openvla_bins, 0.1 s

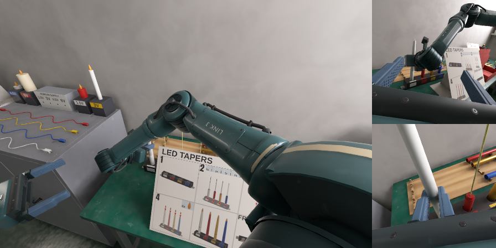R -161 94 675, 41 -11 91, 89 25 -37, 17. L -336 145 414, 80 -39 45, 60 49 -63, 110. Base. Head -39 34. Camera 614, 0 -83 -56

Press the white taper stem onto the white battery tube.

128 128 128 128 128 128 77 128 128 128 128 128 128 255 128 128 128 128 128
